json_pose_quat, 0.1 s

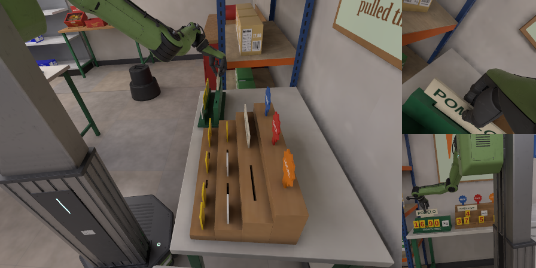R 393 -589 967, -15 -3 -99, -14 -99 5, 0, tips 14 38 124, 24 53 125, 6 53 126, -10 43 56. Base. Camera -573 -502 1387, 77 3 -63, -4 -99 -10
{"arm": {"position": [0.393, -0.589, 0.967], "rotation": [0.020, 0.994, -0.074, -0.074], "gripper": 0.000, "thumb": [0.014, 0.038, 0.124], "index": [0.024, 0.053, 0.125], "middle": [0.006, 0.053, 0.126], "ring": [-0.010, 0.043, 0.056]}, "base": [0.000, 0.000, 0.000]}

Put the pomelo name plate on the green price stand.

{"arm": {"position": [0.393, -0.589, 0.963], "rotation": [0.021, 0.995, -0.074, -0.070], "thumb": [0.015, 0.050, 0.120], "index": [0.023, 0.048, 0.123], "middle": [0.006, 0.045, 0.122], "ring": [-0.010, 0.042, 0.056]}}
